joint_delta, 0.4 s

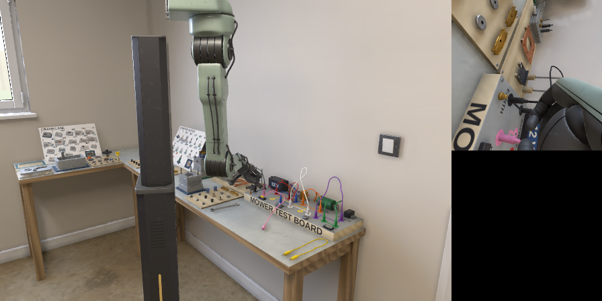R joints -67 4 78 -35 -34 -18, 393 486 84, 73 -3 -69, 2 100 -2, 6, tips 22 38 129, 24 74 131, 8 52 89, -14 49 79. Torso joints 838. Base. Camera -58 -1091 671, 16 96 -23, 99 -16 0

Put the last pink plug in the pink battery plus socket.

R557466603793393199499t500501500i500499500m500500500r500500500 B500500500
